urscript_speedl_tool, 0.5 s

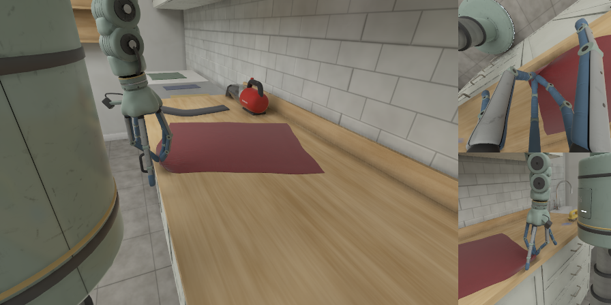R -185 320 571, 14 99 7, 89 -16 43, 0, tips 0 -4 193, 115 -37 184, 4 6 194, -4 5 193, -115 -37 184. Camera 1261, 1 47 88, 100 -3 0

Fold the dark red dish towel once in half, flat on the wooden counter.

speedl(in_tool([0.013, 0.189, -0.007, 0.26, -0.01, -0.04]), a=5)
rq_move(230)
set_thumb([0.000, 0.000, 0.000])
set_index([-0.013, 0.004, 0.006])
set_middle([0.000, 0.000, 0.000])
set_ring([0.000, 0.000, 0.000])
set_little([0.000, 0.000, 0.000])
